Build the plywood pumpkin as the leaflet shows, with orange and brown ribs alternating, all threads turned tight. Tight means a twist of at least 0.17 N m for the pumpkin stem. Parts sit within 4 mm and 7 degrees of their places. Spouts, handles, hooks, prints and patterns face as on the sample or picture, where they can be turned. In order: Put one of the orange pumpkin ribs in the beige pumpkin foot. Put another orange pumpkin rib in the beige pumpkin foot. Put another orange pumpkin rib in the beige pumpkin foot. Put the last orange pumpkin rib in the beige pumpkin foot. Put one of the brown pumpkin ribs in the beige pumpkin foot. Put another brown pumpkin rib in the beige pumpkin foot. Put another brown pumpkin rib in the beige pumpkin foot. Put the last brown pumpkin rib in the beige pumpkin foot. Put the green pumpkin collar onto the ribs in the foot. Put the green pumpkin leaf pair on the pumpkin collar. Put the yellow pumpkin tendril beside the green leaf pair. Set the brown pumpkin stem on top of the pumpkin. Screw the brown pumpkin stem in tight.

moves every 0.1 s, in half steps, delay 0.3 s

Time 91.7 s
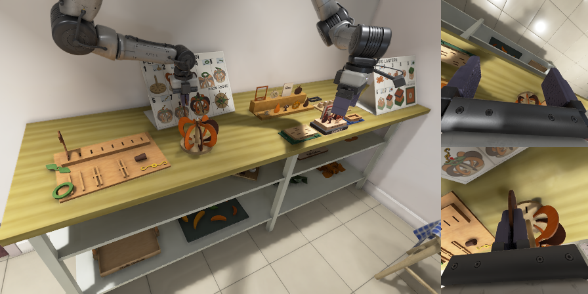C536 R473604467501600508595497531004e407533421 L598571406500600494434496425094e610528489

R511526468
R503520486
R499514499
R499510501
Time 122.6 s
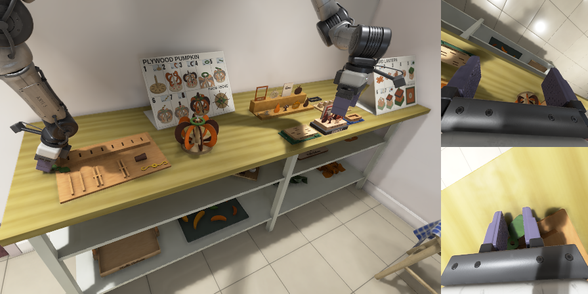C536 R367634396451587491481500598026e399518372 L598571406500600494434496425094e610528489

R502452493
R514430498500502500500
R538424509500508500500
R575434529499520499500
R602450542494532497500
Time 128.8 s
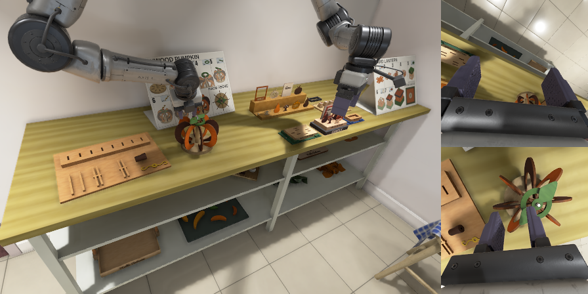C536 R476600435495591542590486541036e412531377 L598571406500600494434496425094e610528489

R447540440493416528500
R447544440496422531500
R450546440496428528500
R461546449498446521500
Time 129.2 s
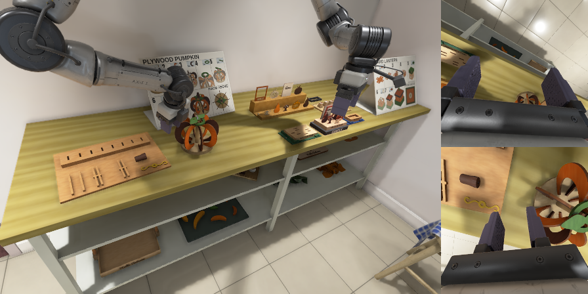C536 R466605422479595524554491584036e416528366 L598571406500600494434496425094e610528489

R474544466500472511500e526508495
R488538484500490503500
R496526496
R499516501500500500500
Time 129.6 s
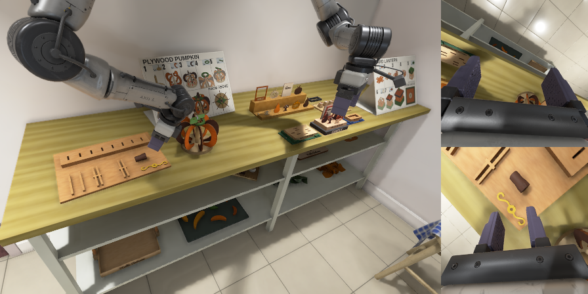C536 R454616408452588499498500600036e425531363 L598571406501600494434496425094e610528489

R501510501
R501506499
R500504500
hold
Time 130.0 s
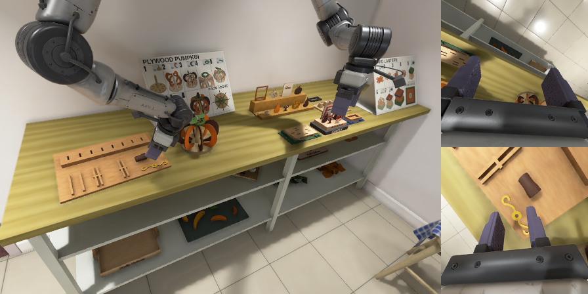C536 R452622406450587497494500600036e427532363 L598571406500600494434496425094e610528489

hold
hold
R497506500500500500497
R494512500
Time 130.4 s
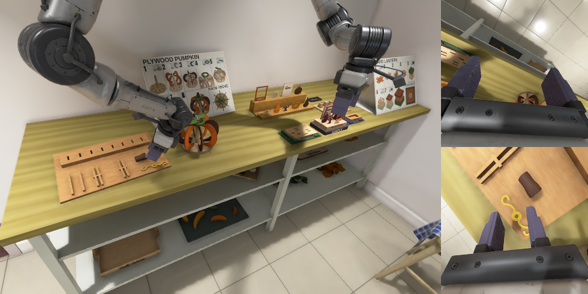C536 R452623406450587497494500600036e428533364 L598571406500600494434496425094e610528489

R492518500
R492522500500500500497
R492524497
R493524498
R496524498
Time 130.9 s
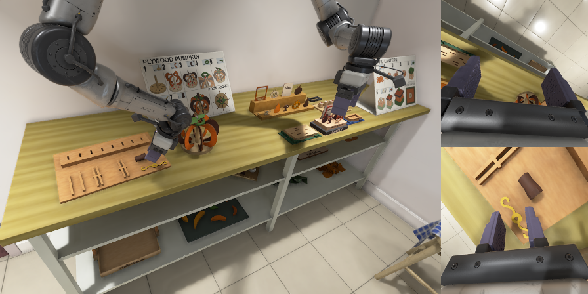C536 R451625406450587497494500600033e428533365 L598571406500600494434496425094e610528489

R497522500
R500516500
R500510500
R500506500
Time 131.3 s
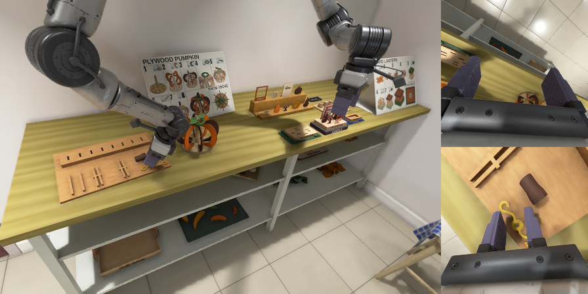C536 R450631405450587497494500600030e429535366 L598571406500600494434496425094e610528489

hold
hold
R501500501500500500495
hold
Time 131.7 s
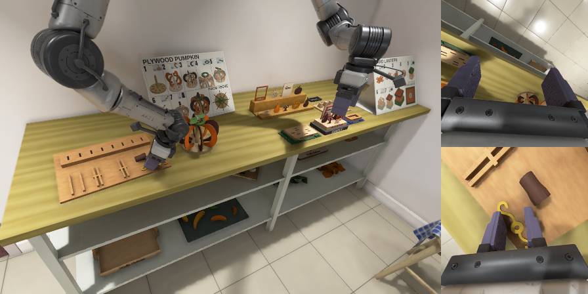C536 R449634405450587497494500600030e430536368 L598571406500600494434496425094e610528489

R500500500
hold
R500500500500500500495
R500500500
R500500500500500500495
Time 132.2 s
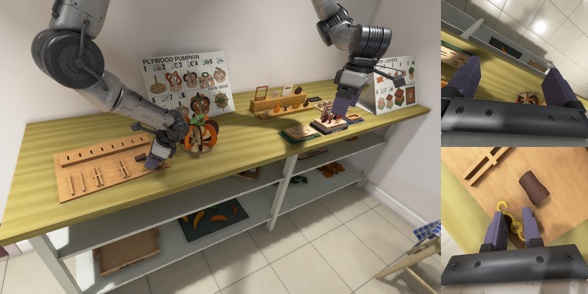C536 R450634405450587497494500600025e430536368 L598571406500600494434496425094e610528489

hold
R500500500500500500495
hold
R500500500500500500495
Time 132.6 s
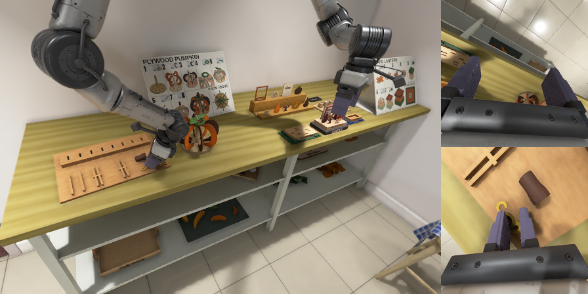C536 R450634405450587497494500600018e430536368 L598571406500600494434496425094e610528489

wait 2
R501478501
R505456506500502500500
R519438521500514492500
R537426540501530480500e467476485
R553420557504548466500
R565420568507562458500
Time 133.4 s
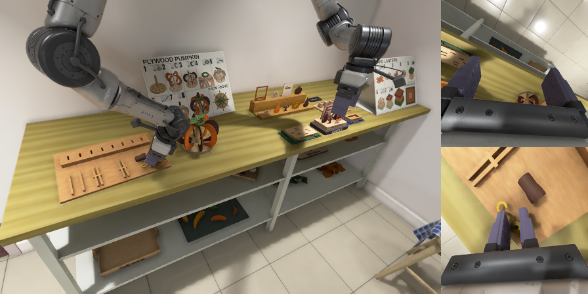C536 R450629406450587497494500600017e428534366 L598571406500600494434496425094e610528489

R569422578514568468500
R573426582518568487500
R576438585515562513500e521538546
R573452588514552533500e554558559
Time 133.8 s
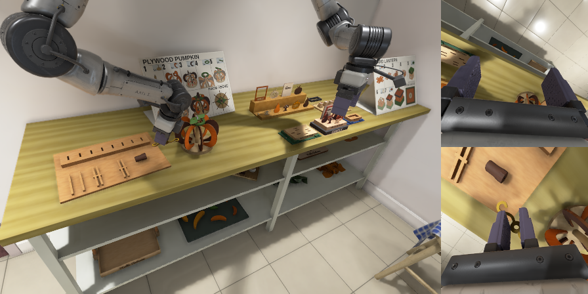C536 R461613417472595512526495596017e419529365 L598571406500600494434496425094e610528489

R567466582510538537500
R555480569503524530500
R538500547501512516500
R523516528501504507500
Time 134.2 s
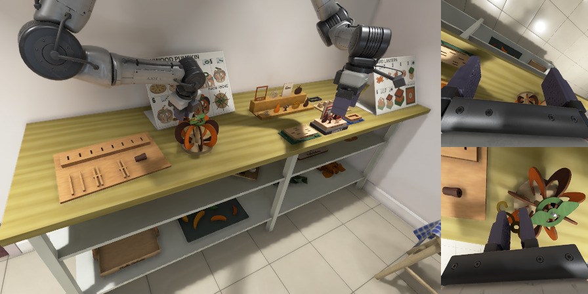C536 R476599435477592533566490574017e422536375 L598571406500600494434496425094e610528489

R509522510
R504518502
R500514500
R500508500
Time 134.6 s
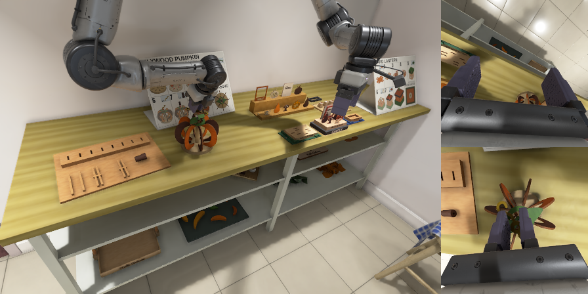C536 R484598445469587538575498566017e431543385 L598571406501600494434496425094e610528489

R500506500
hold
hold
hold
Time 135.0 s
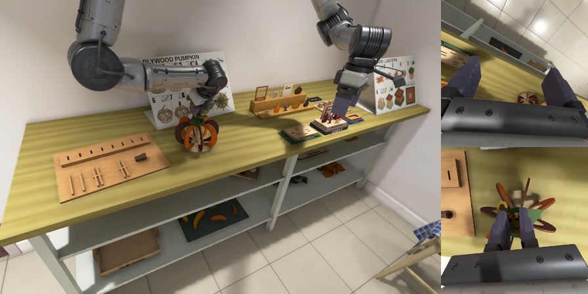C536 R485601446468587538575499566017e432544386 L598571406500600494434496425094e610528489

hold
R500502500500500497500
R500504500
R499506501
R500506500
R500508500
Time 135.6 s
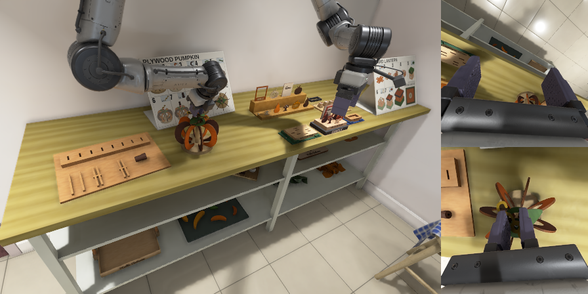C536 R485602446469587538575498566017e432544386 L598571406500600494434496425094e610528489

R500510500
R500512500
R500508500
hold
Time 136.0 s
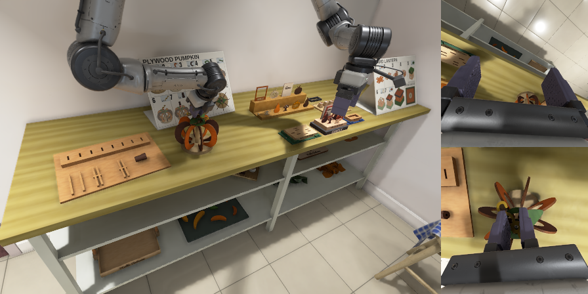C536 R485603446469587538575498566017e432544386 L598571406500600494434496425094e610528489

R500500500
hold
R500500500500500500518
hold
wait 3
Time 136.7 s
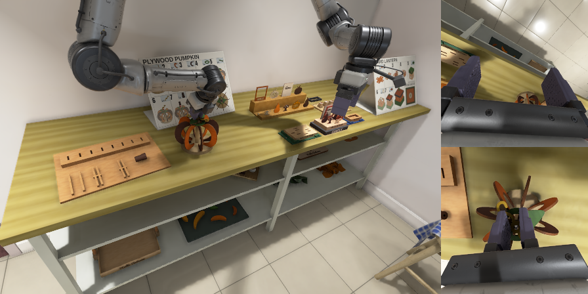C536 R485605446469587538575498566017e432544387 L598571406500600494434496425094e610528489

hold
hold
R494486497
R488468492499498499500
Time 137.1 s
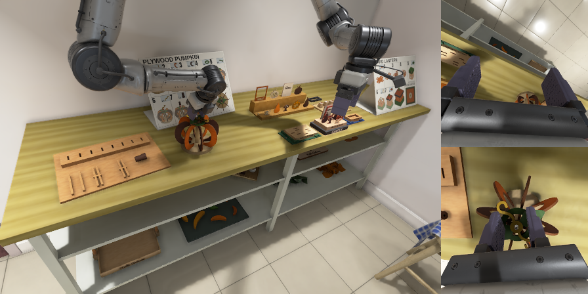C536 R485605446469587538575498566035e432544387 L598571406500600494434496425094e610528489

R466468475494486484500
R442480455487472466500
R420492440486454450500e421434423
R412502434490436442500
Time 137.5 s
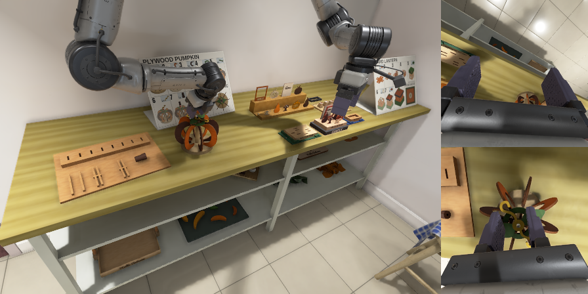C536 R484602445469588537575498566035e431543385 L598571406500600494434496425094e610528489

R407516431489420453500
R400528429487408471500
R405542432483410472500
R415554434483414461500
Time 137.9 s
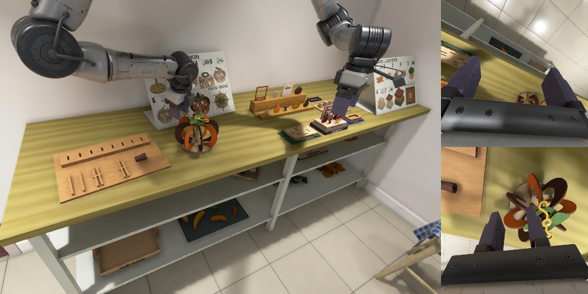C536 R469599434491597523546483587035e415530371 L598571406500600494434496425094e610528489

R426554446492428450500
R442548458505444444500
R453542470510458452500
R465544480508476471500
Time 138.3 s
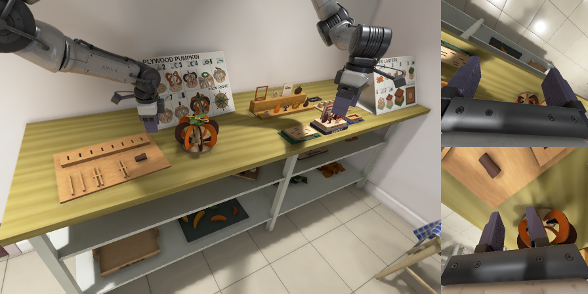C536 R449608419506599510479491597035e406516360 L598571406500600494434496425094e610528489

R479542489505490487500
R493530495
R500518497
R500510500
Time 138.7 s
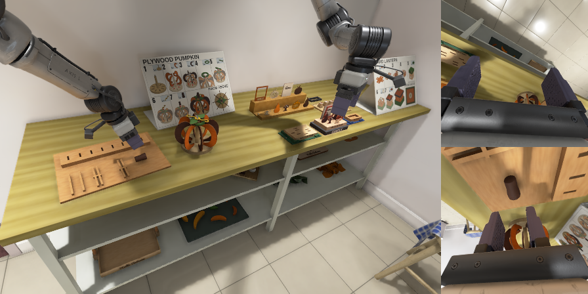C536 R438618411533592520448500585035e399509361 L598571406500600494434496425094e610528489

R501506501
R501504501
hold
hold
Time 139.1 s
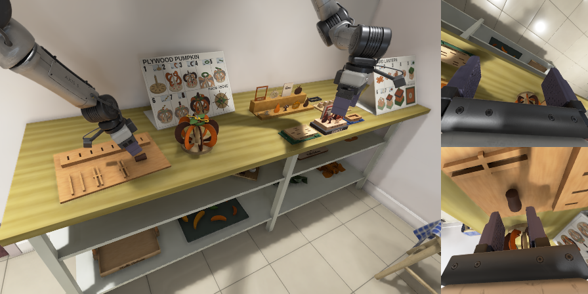C536 R437623411534591522446500584035e399511364 L598571406500600494434496425094e610528489

hold
R503508500
R507518502
R510526505501500499500
R510532505
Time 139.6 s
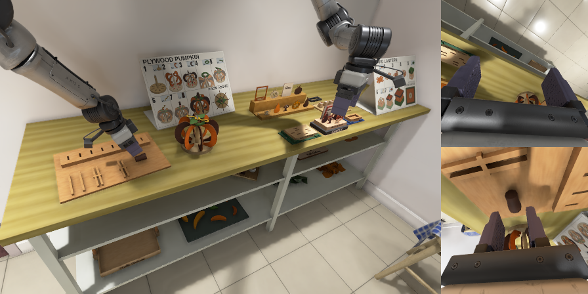C536 R437623411534592521447500585035e399512364 L598571406500600494434496425094e610528489

R507534505
R506532503500498500500
R501526501
R500518500
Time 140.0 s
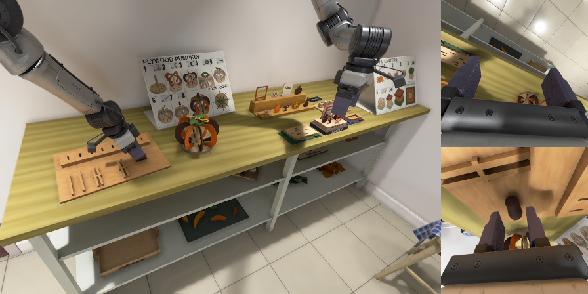C536 R439629412535591522446500584035e400516367 L598571406500600494434496425094e610528489

R499508499
hold
hold
R501504499500500500495
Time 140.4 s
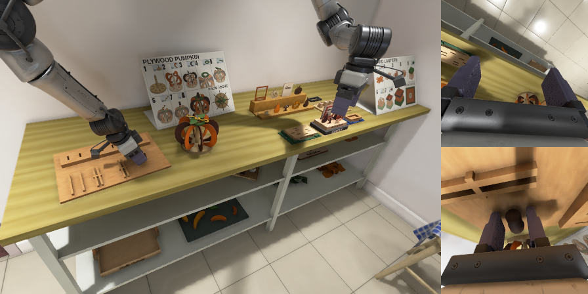C536 R439634412535591523446500584035e402520371 L598571406500600494434496425094e610528489

hold
hold
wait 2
R500504500500502500495
hold
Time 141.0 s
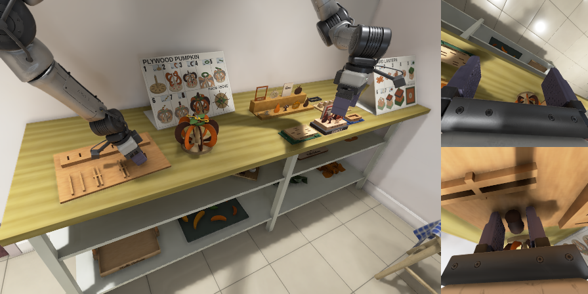C536 R439634412535591522446500584033e402520371 L598571406500600494434496425094e610528489

R500504503501500501495
hold
R500504503500500500495
hold
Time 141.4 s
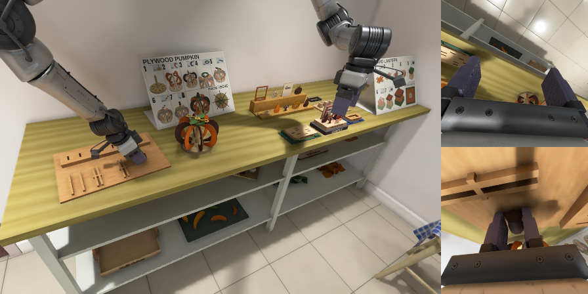C536 R439634412535591522446500584024e401519371 L598571406500600494434496425094e610528489

hold
R503480503
R510458505498504504500
R517452504492516518500
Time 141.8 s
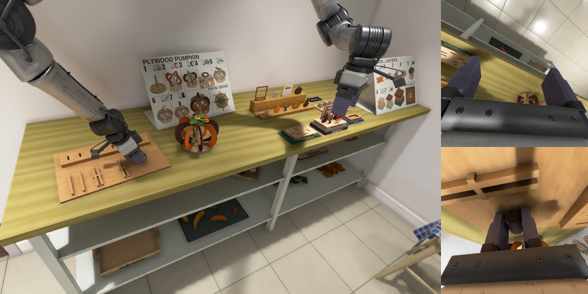C536 R439634412535591522446500584023e401520371 L598571406500600494434496425094e610528489

R522456509489528532500
R522458515488538541500
R526456519491554549500e530520491
R530454524495568556500
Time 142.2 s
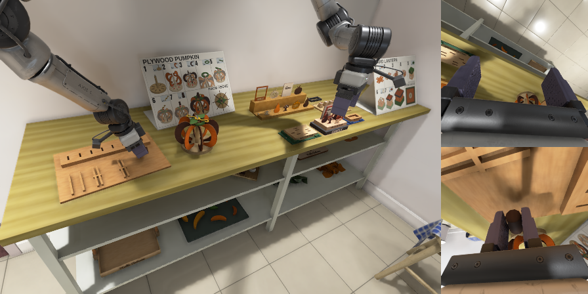C536 R441627412531593518451499587023e403517365 L598571406500600494434496425094e610528489

R540450529504580551500
R545448534511588541500
R550448536516592529500
R557452538519592521500e501510516
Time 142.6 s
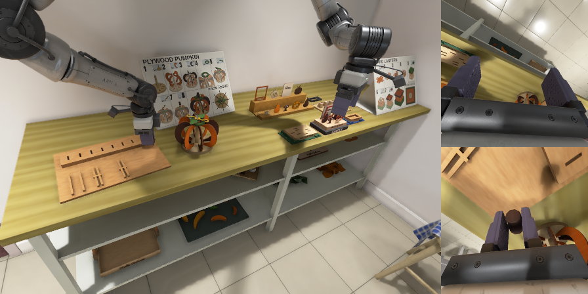C536 R448616417496600506496494600023e410521362 L598571406501600494434496425094e610528489

R559456541523590522500e504512513
R559462541531584528500e509514513
R558466542542576534500e514516509
R558470542555570536500
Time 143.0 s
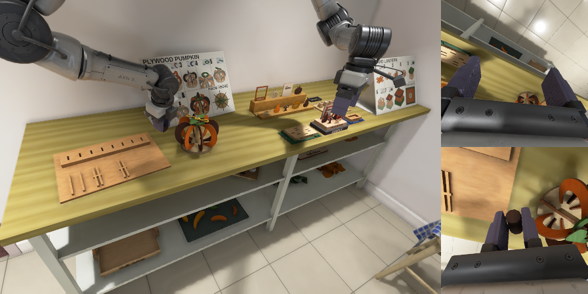C536 R459605425486595526561488578023e410524366 L598571406500600494434496425094e610528489

R558474542565562532500
R559474543571556527500
R562476541570548517500
R561480536559540508500
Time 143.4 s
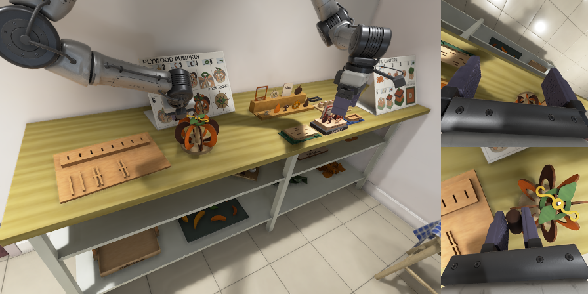C536 R472598434488576564595491529023e413527368 L598571406500600494434496425094e610528489

R548498526538526503500
R530516518518512499500
R517520509
R504516504
